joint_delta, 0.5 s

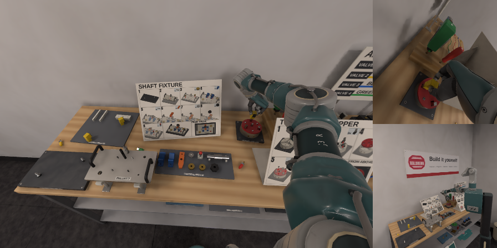R joints 83 50 -104 46 67 -90 117, 554 -566 119, -3 0 -100, -48 -88 1, 6, tips 16 32 124, 16 61 125, 7 45 63, -10 43 55, -22 42 51. Torso joints 822. Base. Head -20 47. Camera 129 -33 663, 64 -23 -73, -34 -94 0

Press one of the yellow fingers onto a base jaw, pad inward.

R499501495509491501502494t502518494i503482493m500500500r499500500l501500501 B500500500
